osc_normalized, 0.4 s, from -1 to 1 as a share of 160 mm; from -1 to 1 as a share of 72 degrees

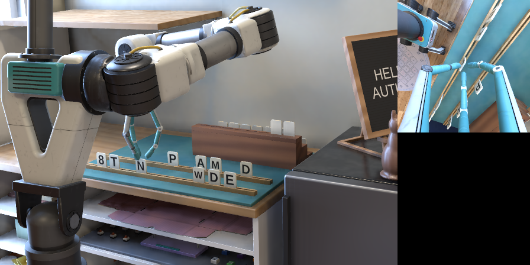R 441 37 74, 0 0 -100, 100 -7 0, 20, tips 0 -16 199, 15 8 199, -14 8 200. Base. Camera -1033 -937 615, 85 46 -27, 46 -89 -5

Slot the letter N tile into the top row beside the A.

[-0.010, 0.000, -0.124, 0.000, 0.000, 0.000, 0.96, 0.000, 0.045, 0.000, -0.032, -0.017, 0.000, 0.039, -0.022, 0.000, 0.000, 0.000, 0.000]
